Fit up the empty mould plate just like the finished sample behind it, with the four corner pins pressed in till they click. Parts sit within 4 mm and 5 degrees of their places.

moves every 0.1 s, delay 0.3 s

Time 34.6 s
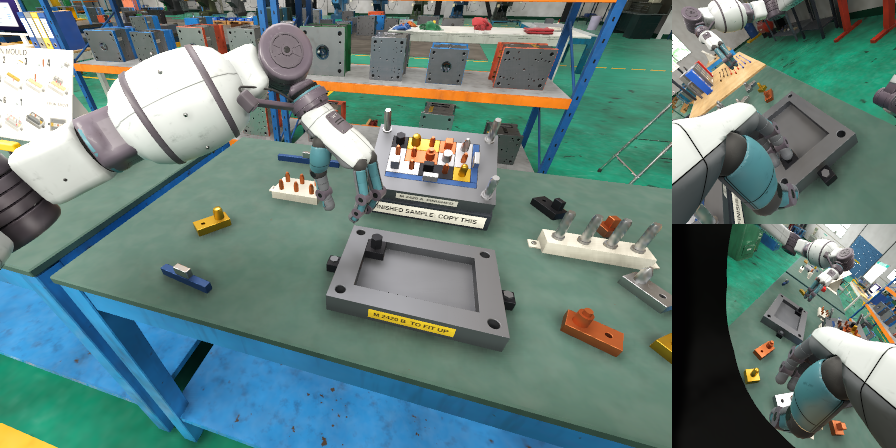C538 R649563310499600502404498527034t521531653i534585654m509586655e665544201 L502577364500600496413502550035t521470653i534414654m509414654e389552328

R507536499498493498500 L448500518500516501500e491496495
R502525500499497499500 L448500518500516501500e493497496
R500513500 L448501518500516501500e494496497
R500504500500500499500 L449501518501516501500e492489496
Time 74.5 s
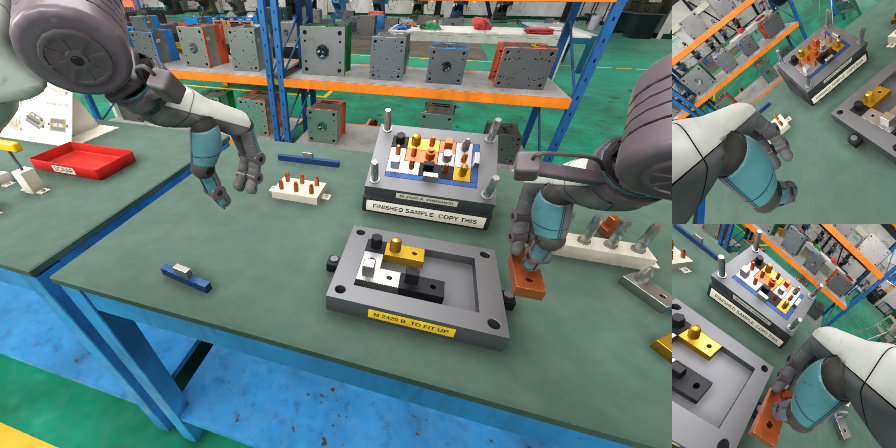C538 R567573329507600498531500595009t522540653i534569654m509570654e652511240 L461561353500600500455500411028t521466653i534417654m509418654e342525285

R477500510497529498500e456480547
R478499510497529498500e451470541
R478499509497529498500e449466535
R478498509497529498500e449467530
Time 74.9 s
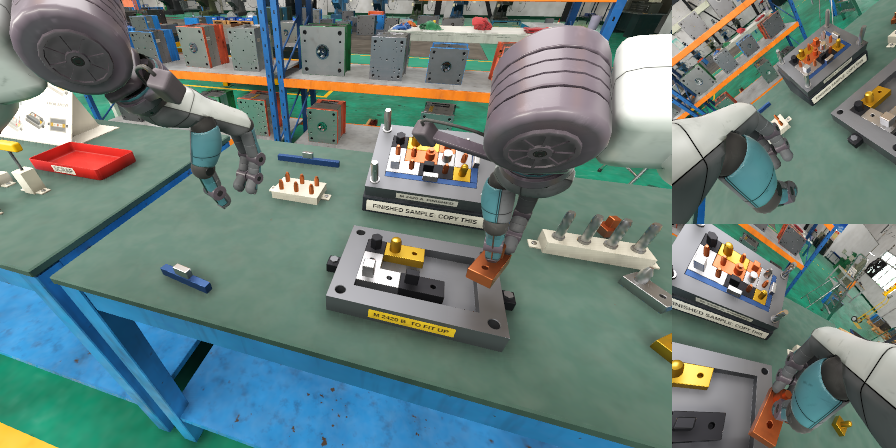C538 R558573333506600493569500573009t522540653i534569654m509570654e637506262 L461561353500600500455500411028t521466653i534417654m509418654e342525285

R479498510497530498500e452472526
R480499510497530499500e453477523
R480499510498529500500t501526490e457483520
R480500509498528500500e460485516
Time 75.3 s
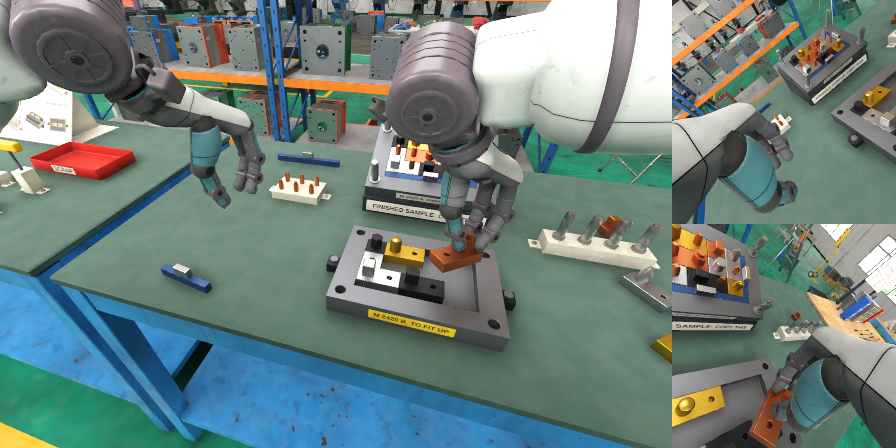C538 R549573337504599488593501537009t522540653i534569654m509570654e617492277 L461561353500600500455500411028t521466653i534417654m509418654e342525285

R482507508498526500500e463490515
R484514507498522500500e473502515
R491518505499513501500e487510512
R498519501
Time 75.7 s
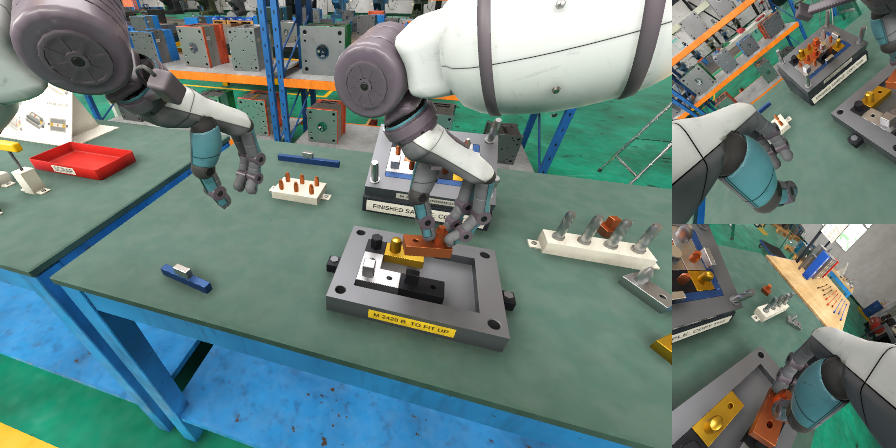C538 R540573341499599484600500493009t522540653i534569654m509570654e599485286 L461561353500600500455500411028t521466653i534417654m509418654e342525285

R501511499
R501503499500500500500
hold
hold
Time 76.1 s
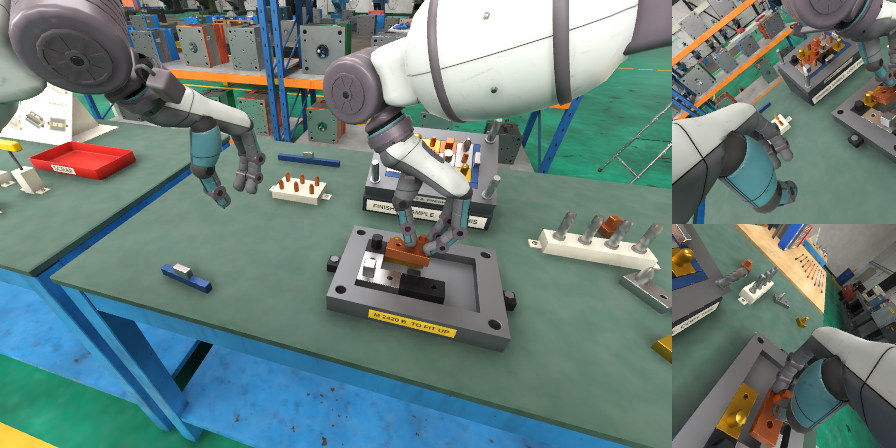C538 R535581343495598483596500472009t522540653i534569654m509570654e592487291 L461561353500600500455500411028t521466653i534417654m509418654e342525285

R499501500499498500500
R499503501499496501500
R499505501499495501500
R499504501500495500500
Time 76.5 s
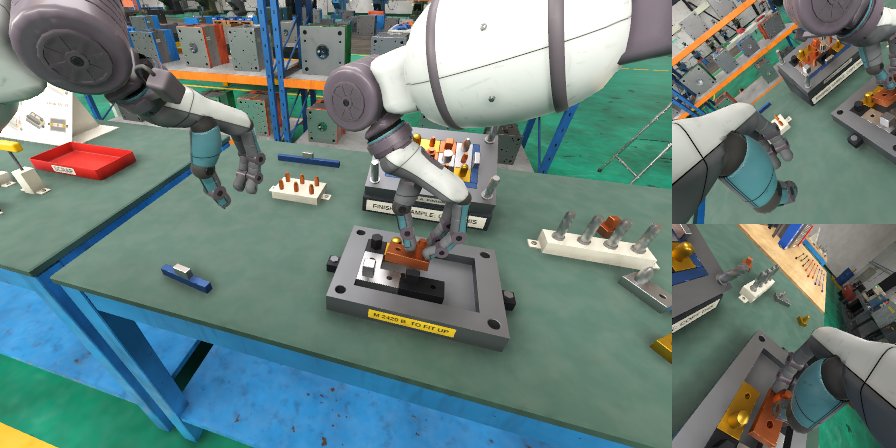C538 R536582343495598483596500472009t522540653i534569654m509570654e592488292 L461561353500600500455500411028t521466653i534417654m509418654e342525285

R499504500500497500500
R500503500
R500503500t500526491m499489495
R500502500
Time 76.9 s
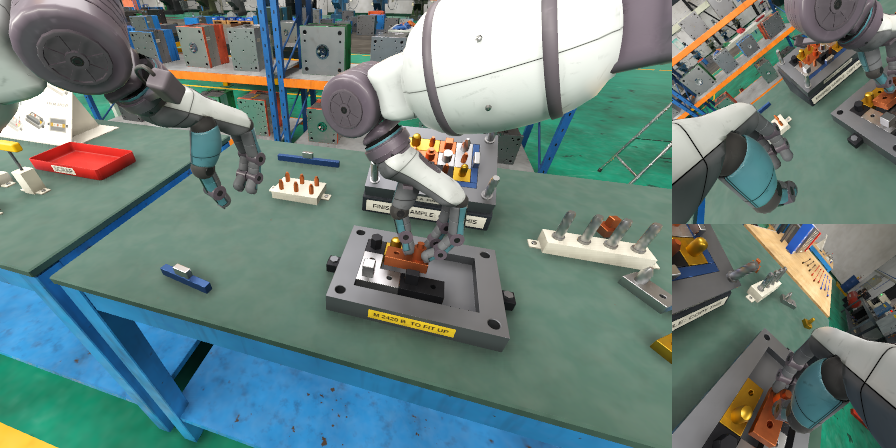C538 R535584343496598481598500478009t522540653i534569654m509570654e591489292 L461561353500600500455500411028t521466653i534417654m509418654e342525285

R500501501
R501499502
R501499503
R501499503
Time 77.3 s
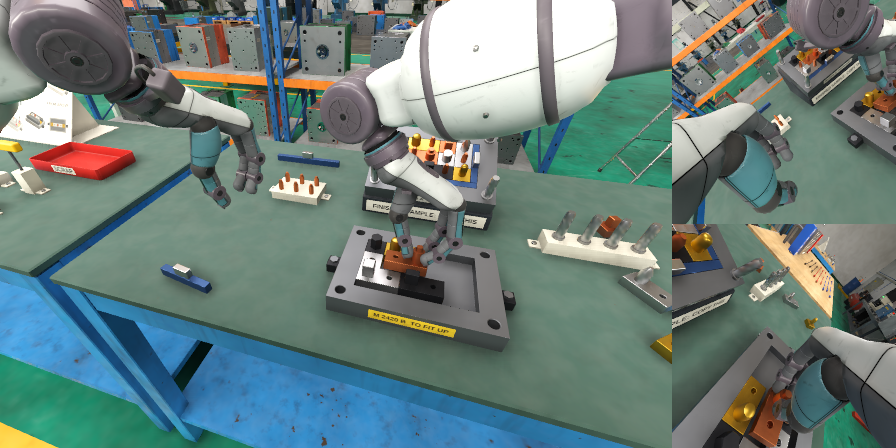C538 R535586343496598481598500479009t521540653i534569654m509570654e591490293 L461561353500600500455500411028t521466653i534417654m509418654e342525285

R500499500503500499500
R499499498506500498500
R499499497508500498500
R499499497508500498500
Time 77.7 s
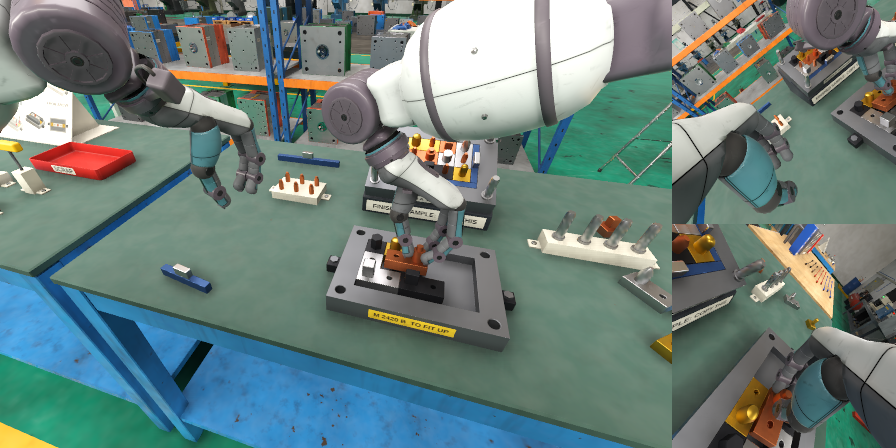C538 R536586344496598481598500479009t521540653i534569654m508570654e591491293 L461561353500600500455500411028t521466653i534417654m509418654e342525285

R499500497508500498500e499491496
R499500497507500498500
R499501498504500499500
R499504499
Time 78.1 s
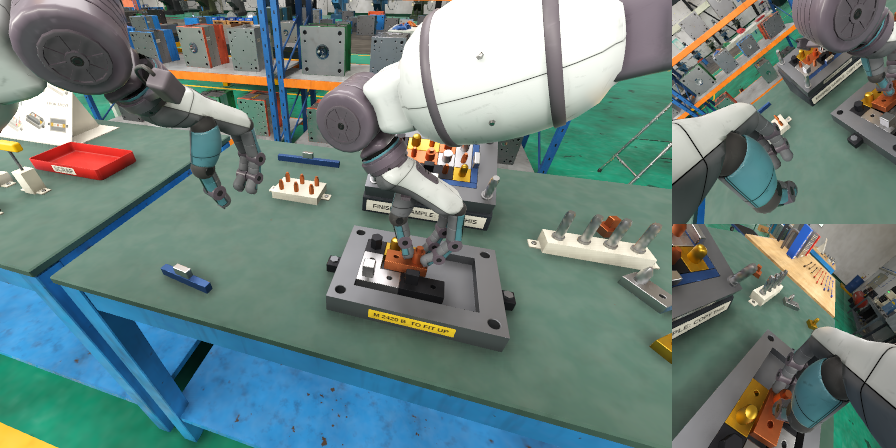C538 R535586343499600491598499479009t521541653i534569654m508570654e591488292 L461561353500600500455500411028t521466653i534417654m509418654e342525285

R500506499
R500505499
R498502500
R497499500
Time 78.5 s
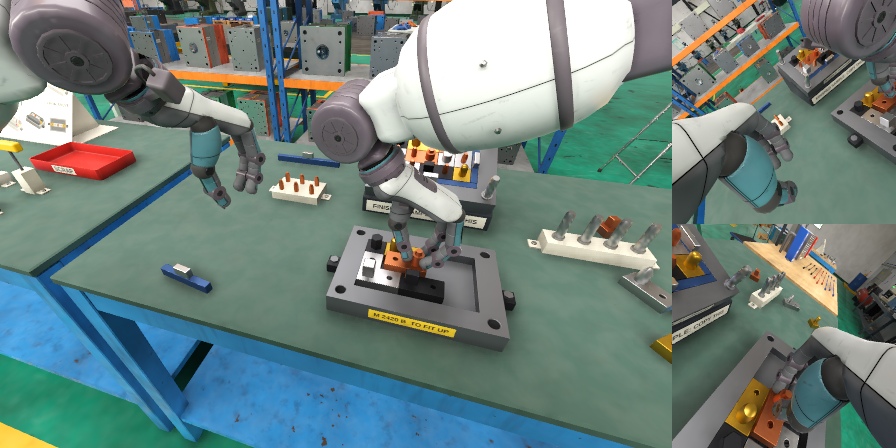C538 R535588343501600498598498479009t521541653i534569654m508570654e591487291 L461561353500600500455500411028t521466653i534417654m509418654e342525285

R496498500
R497499501
R498500501
R499501500
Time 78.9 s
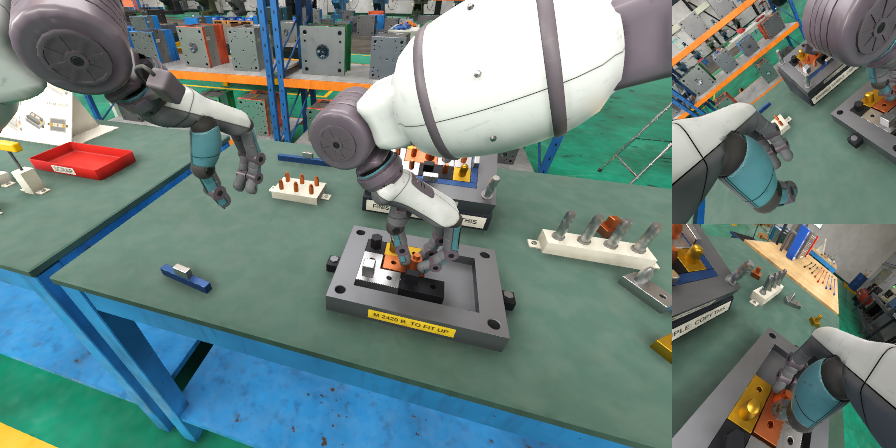C538 R534589343501600497598498479009t521541653i534569654m508570654e590488292 L461561353500600500455500411028t521466653i534417654m509418654e342525285

R499501500
hold
hold
R500500500t500513496i499494498m500494497
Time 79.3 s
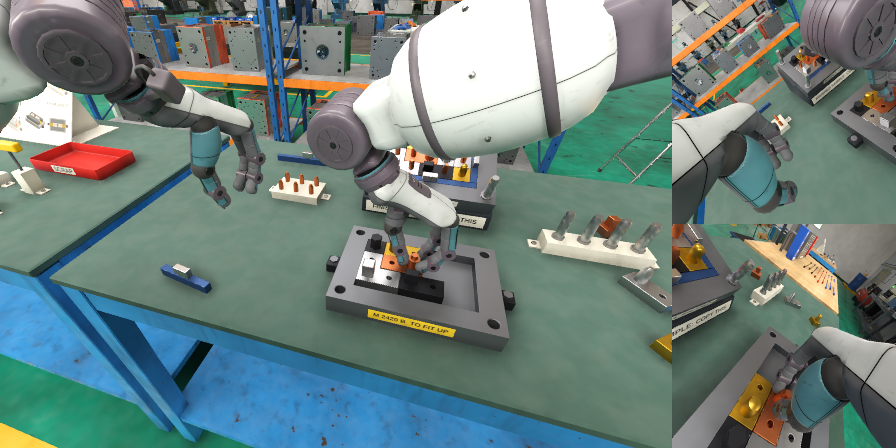C538 R534590343501600497598498479008t521541653i534569654m508571655e589488293 L461561353500600500455500411028t521466653i534417654m509418654e342525285

R500499500t500499500i500499500m500499500
Ri500501500m500501500
hold
Rt500500499i499501500m500501500
Rt500499500
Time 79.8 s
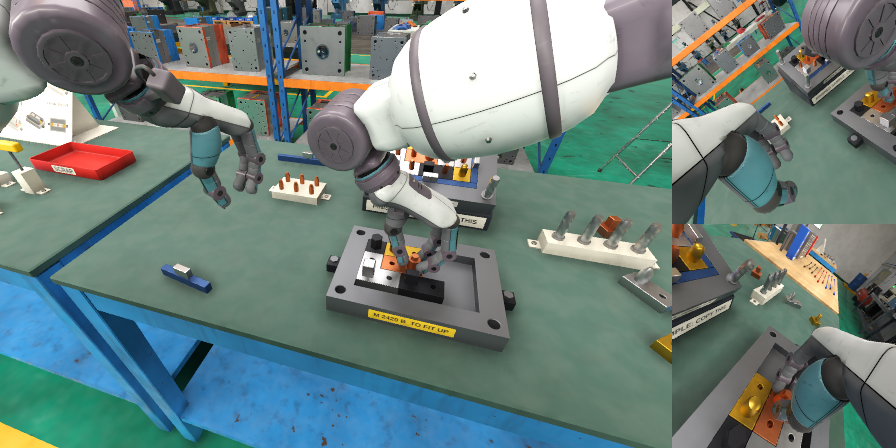C538 R534590343501600497598498479011t521539653i534570655m508571655e590488293 L461561353500600500455500411028t521466653i534417654m509418654e342525285

R499499500t500495500i500505500m500505500
R499497500t500492500i500513500m500511499
R500489500t500494500i500514499m500511498
R501480500t500498500i500508499m501506499e500486493
R502468499501498500500t500502501i500501500m501500501
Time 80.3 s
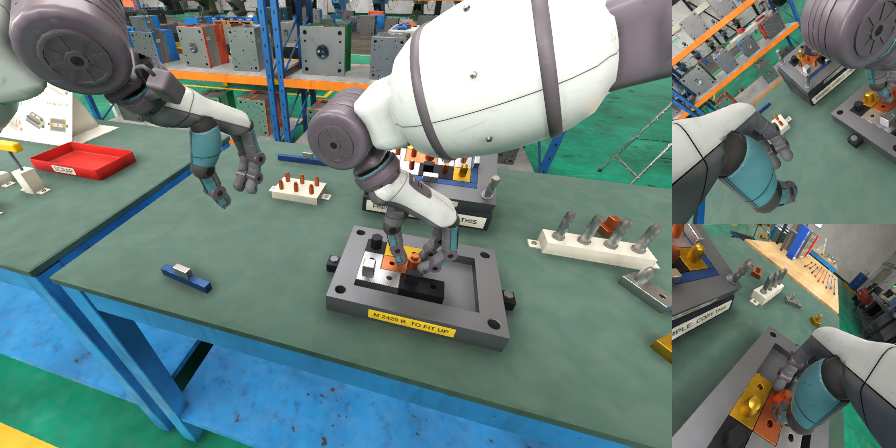C538 R533590343501600498598499479018t521536653i534574655m508575655e590488293 L461561353500600500455500411028t521466653i534417654m509418654e342525285

R505460497501496500500i500497501
R514456493500491500500
R523458489500485500500i500498500m500499500
R531465485500479500500e536478462
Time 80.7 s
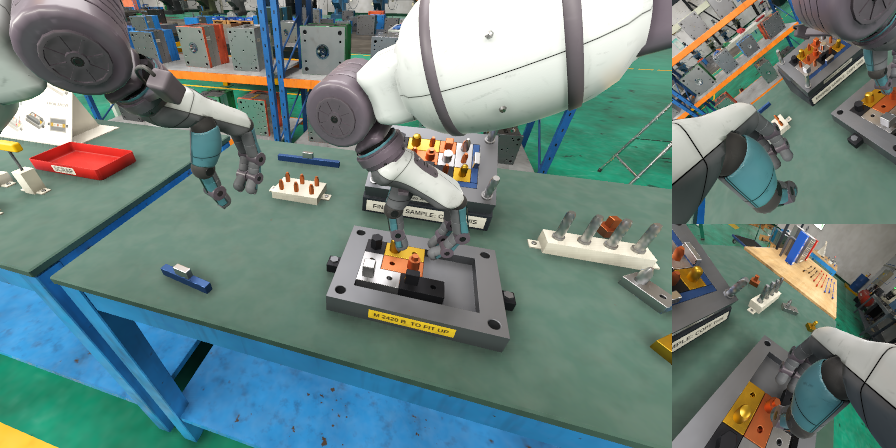C538 R534579343501600499598499481030t521533653i534584654m509583655e590483289 L461561353500600500455500411028t521466653i534417654m509418654e342525285

R537472482500475500500e544483456
R540480481500473500500e552492452
R542486480500472500500e555501449
R543493480500472500500e557509446
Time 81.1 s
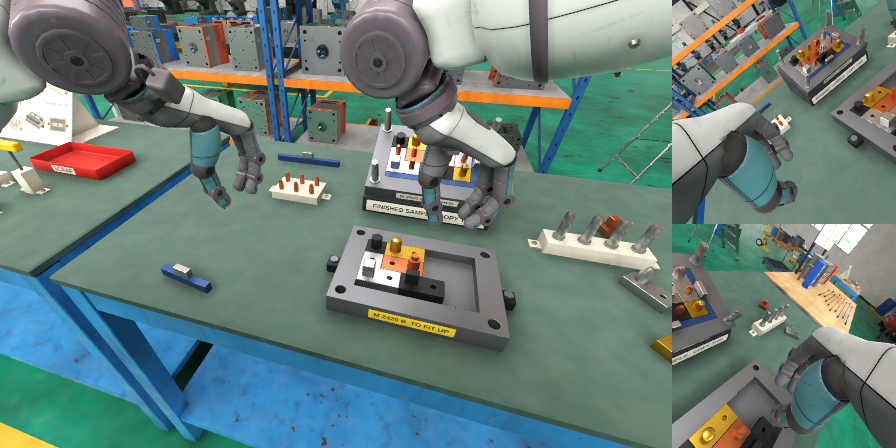C538 R545562338501600499600499506027t521534654i534581655m509582655e602473277 L461561353500600500455500411028t521466653i534417654m509418654e342525285

R543496480501472500500e557516442
R542498480500472500500e556523438
R542499480500472500500e553530434
R542500480500472501500e550536429
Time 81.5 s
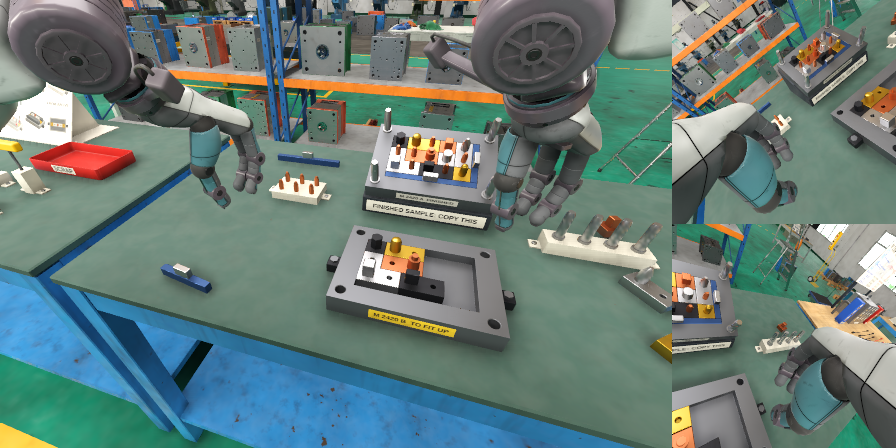C538 R563557329501600499588499547027t521534654i534581655m509582655e625473255 L461561353500600500455500411028t521466653i534417654m509418654e342525285

R542500480500472501500e545543427
R541500480500473501500e538548429
R539501481500474501500e531555435
R538502483500474501500e525560440
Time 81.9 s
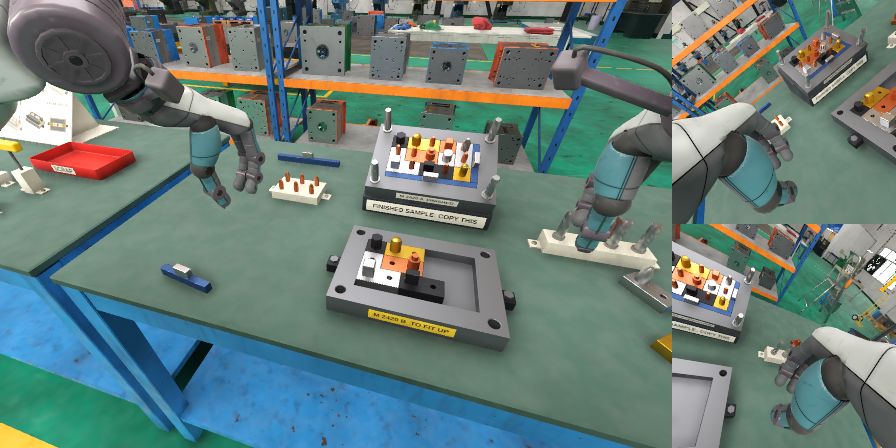C538 R581557321501600500561500579027t521534654i534581655m509582655e648485227 L461561353501600500455500411028t521466653i534417654m509418654e342525285

R537505483500475501500e517558446
R529510487500482501500e509544462
R517514493500490500500e505530479
R506511498499495500500
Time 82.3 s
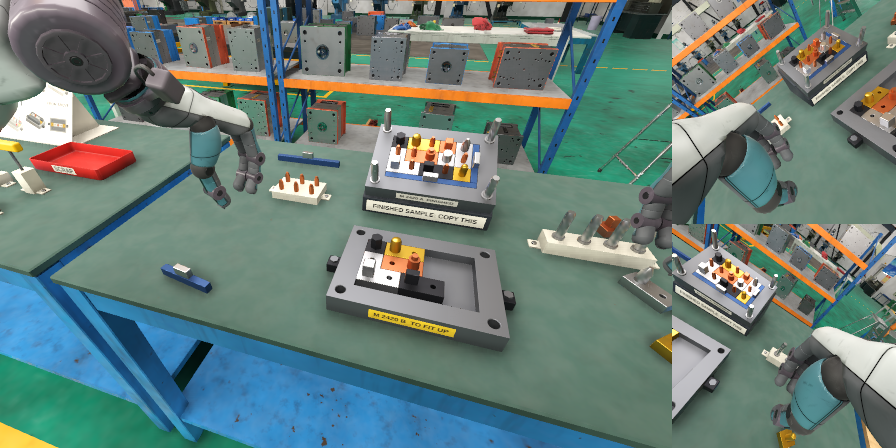C538 R597557313501600500525500597027t521534654i534581655m509582655e662508199 L461561353500600500455500411028t521466653i534417654m509418654e342525285

hold
hold
hold
hold
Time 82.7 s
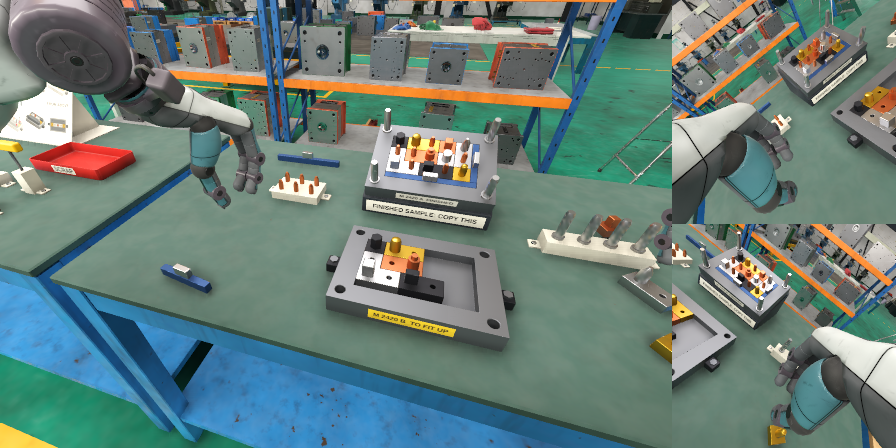C538 R603561310500600500510500599027t521534654i534581655m509582655e664521188 L461561353500600500455500411028t521466653i534417654m509418654e342525285

B507500500
R500500500 B520500500
B535500500
B548500499
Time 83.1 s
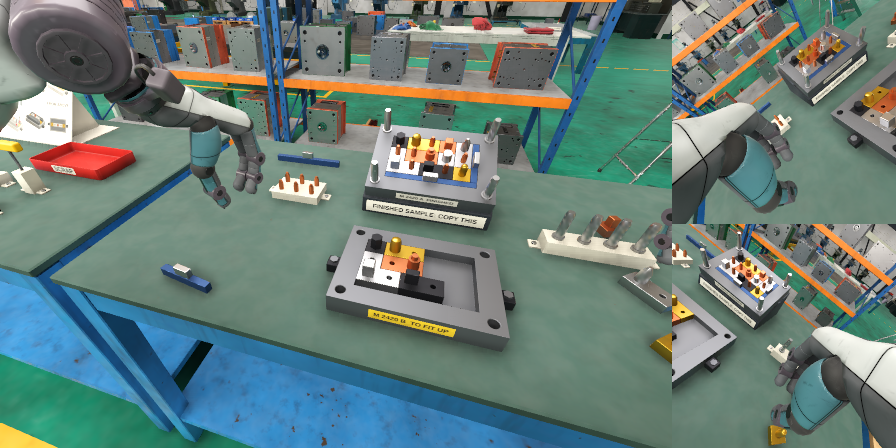C538 R603561310500600500511500599027t521534654i534581655m509582655e664521188 L461561353500600500455500411028t521466653i534417654m509418654e342525285

B555500499
B555500499
B550500499
L499498498500500500500 B539500499
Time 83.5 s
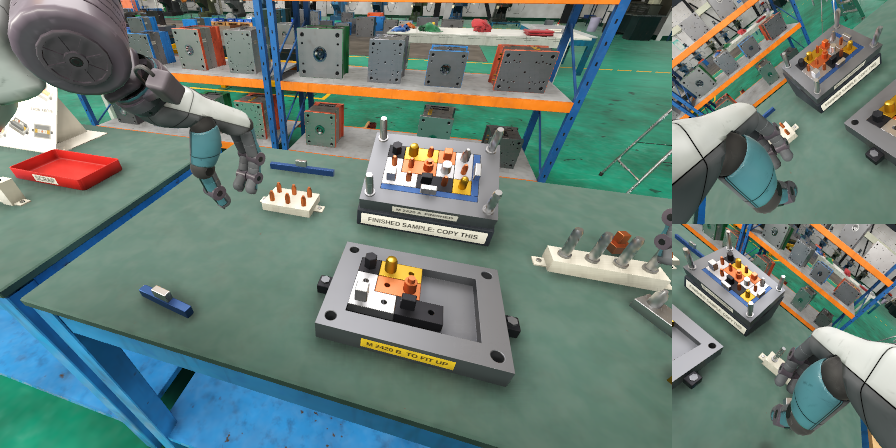C538 R603561310500600500511500599027t521534654i534581655m509582655e663521185 L461561353500600500455500411028t521466653i534417654m509418654e341525282

B525500500
hold
hold
hold
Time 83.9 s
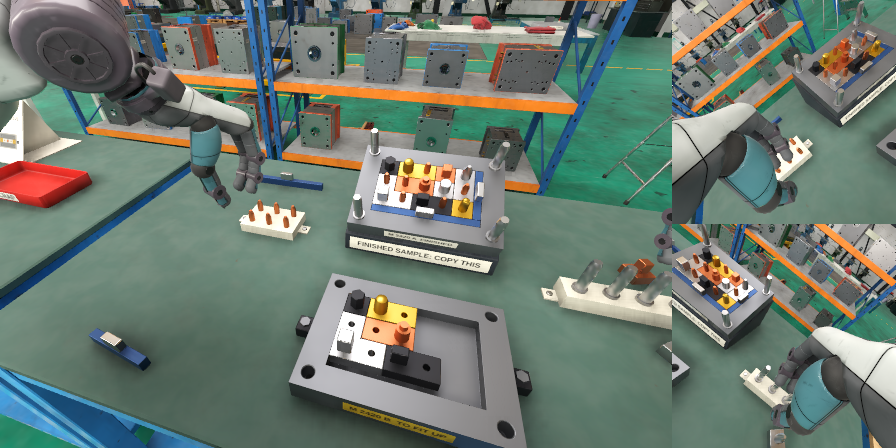C538 R603561310500600499511501599027t521534654i534581655m509582655e664521185 L461561353500600499455499411028t521466653i534417654m509418654e342525283

hold
hold
hold
hold
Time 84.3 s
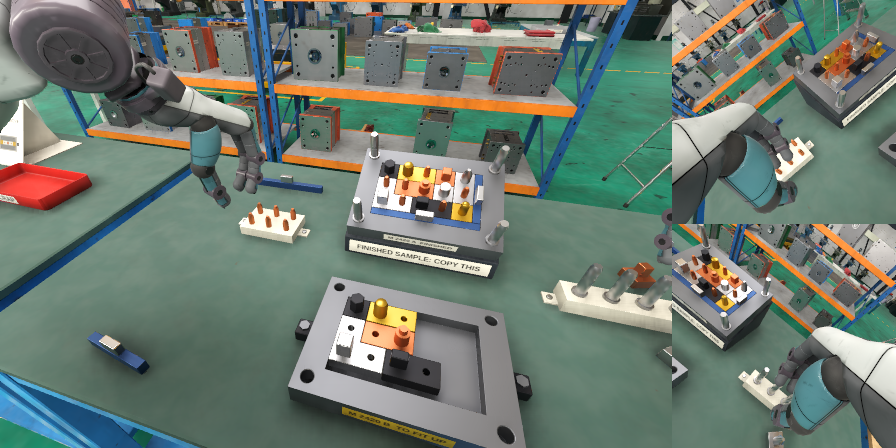C538 R603561310500600500511500599027t521534654i534581655m509582655e665521189 L461561353500600500455500411028t521466653i534417654m509418654e343525286

hold
hold
hold
L502490501t500503500i500498500m501498500
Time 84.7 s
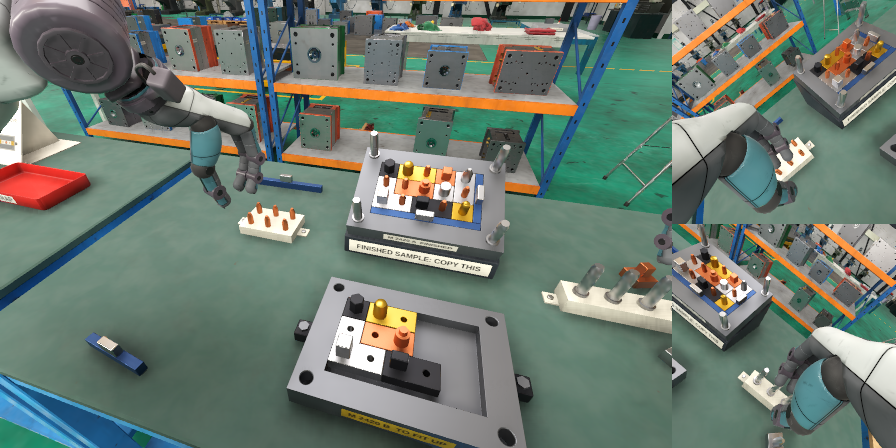C538 R603561310500600500511500599027t521534654i534581655m509582655e664521188 L461561353500600499455499411028t521466653i534417654m509418654e342525285

L505478502
L513468507500498500500
L522464512500496500500m500499500
L533468518500495501500e531482538
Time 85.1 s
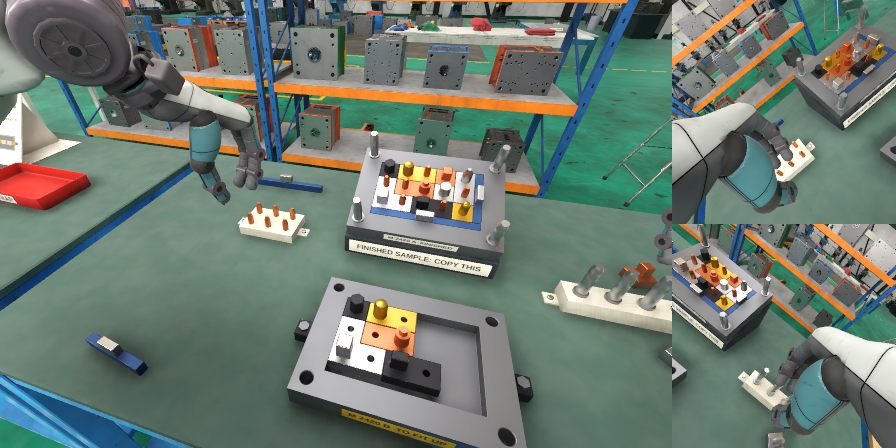C538 R603561310500600500511500599027t521534654i534581655m509582655e664521188 L461558353500600500455500411030t521467653i534416654m509417654e343524285

L541474523500495501500e540480543
L546483526500494500500e543478541
L547487526500493500500e545478538
L547492526500493500500e546481535
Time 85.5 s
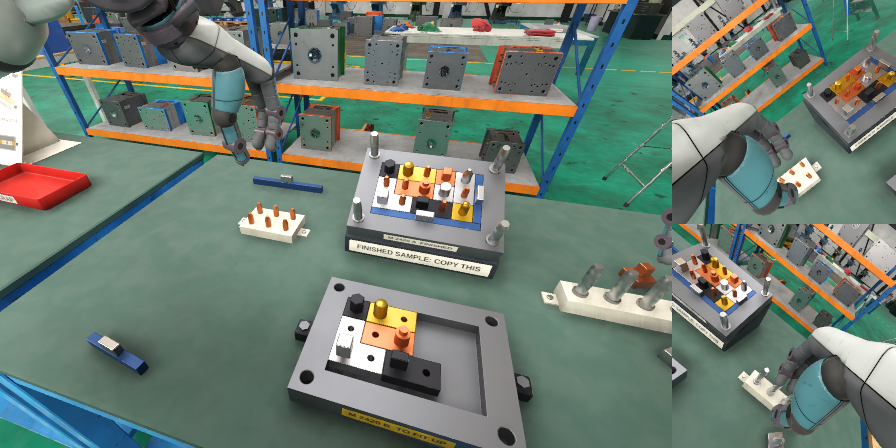C538 R603561310500600500511500599027t521534654i534581655m509582655e664521188 L472544359500600499460500408033t521469653i534415654m509416655e352517297

L548496526501494500500e547483532
L548499527501494500500
L548500527501493500500
L548501527501493500500
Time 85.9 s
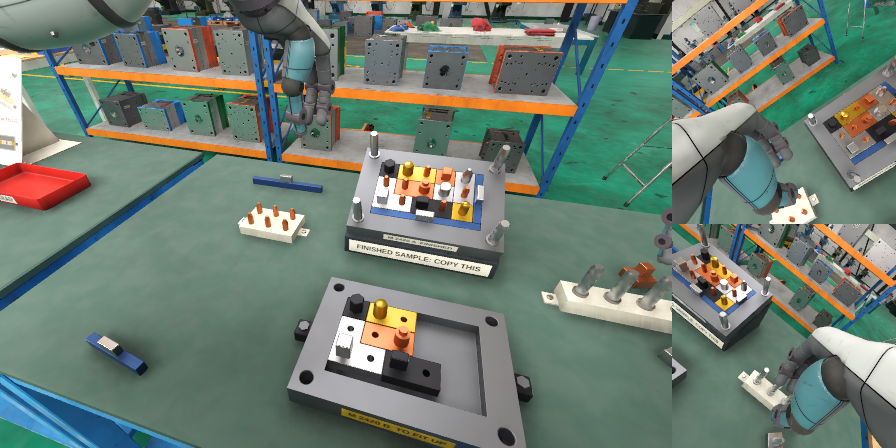C538 R603561310500600499511501599027t521534654i534581655m509582655e664521188 L493539371500600498469498405033t521469653i534415654m509415655e371508314

L548501527501493500500e553489522
L548503527501493500500e553490519
L548504527502493500500e555493517
L548508527502493500500e555497515
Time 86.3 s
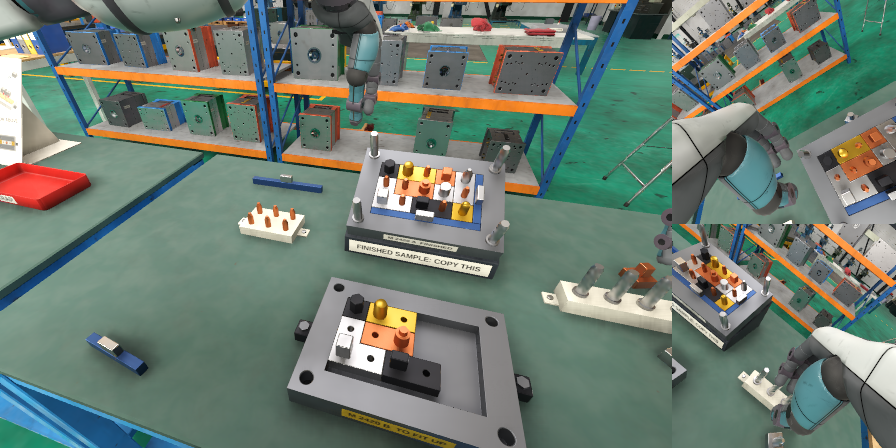C538 R603561310500600499511501599027t521534654i534581655m509582655e664521188 L513539382500600498479498402033t521469653i534415654m509415655e393503326

L548509527501494500500e555500513
L547513526501494500500e555503511
L545518526502494500500e553505508
L543524525502494499500
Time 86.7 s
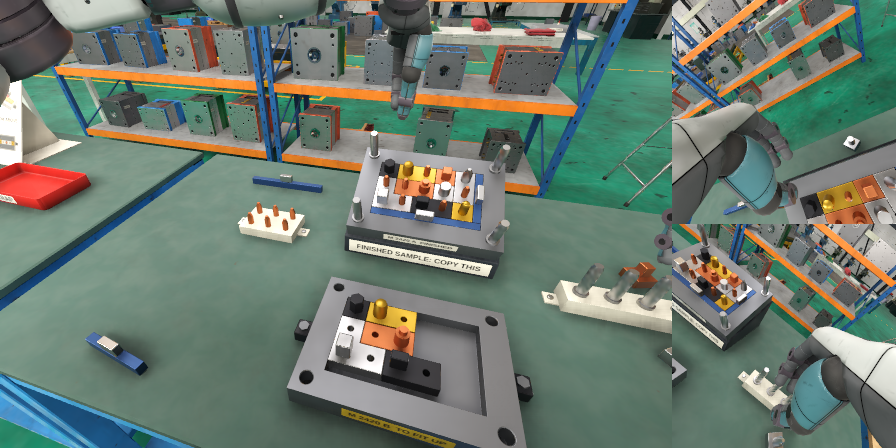C538 R603561310500600499511501599027t521534654i534581655m509582655e664521188 L534541394499600498489498401033t521469653i534415654m509415655e417500334

L541528524501494499500
L536535522501494500500
L532541520502495500500e539520502
L526547516502496500500e532522502
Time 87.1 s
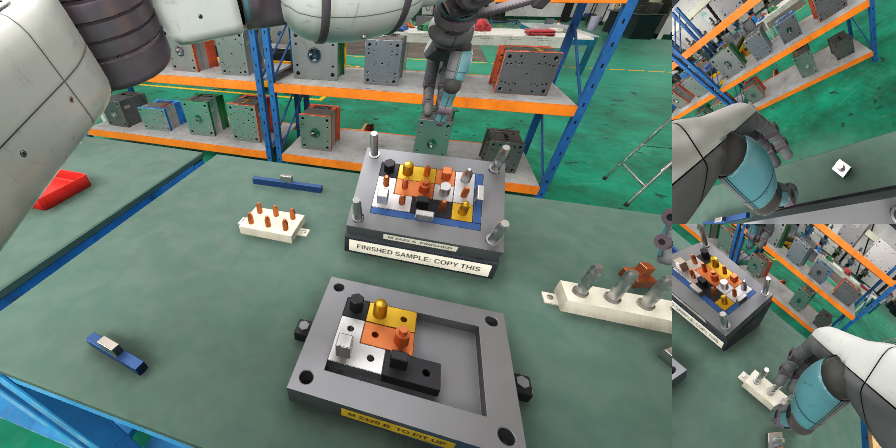C538 R603561310500600500511500599027t521534654i534581655m509582655e664521188 L554549404500600498498498400033t521469653i534415654m509415655e441502337

L520549513501497500500e526526502
L513548509e517523502
L507546506501499500500
L503538504
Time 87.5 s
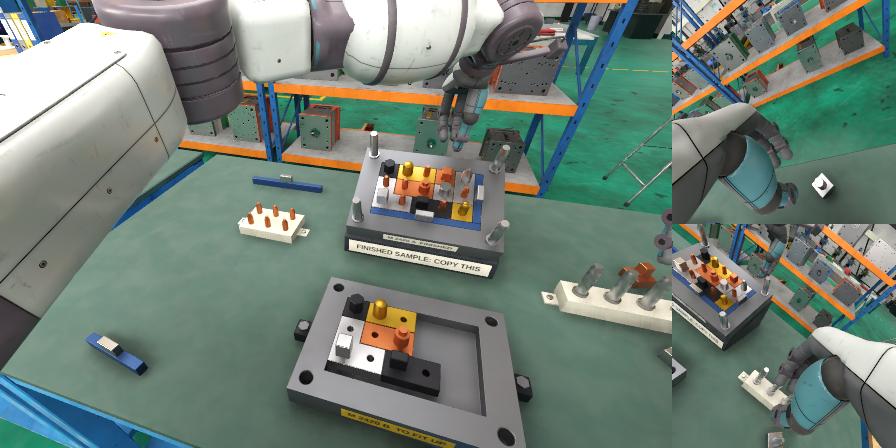C538 R603561310500600500511500599027t521534654i534581655m509582655e664522188 L567567412499600498505499400033t521469653i534415654m509415655e460512339

L501530502
L500517501501500499500
L500506500
hold
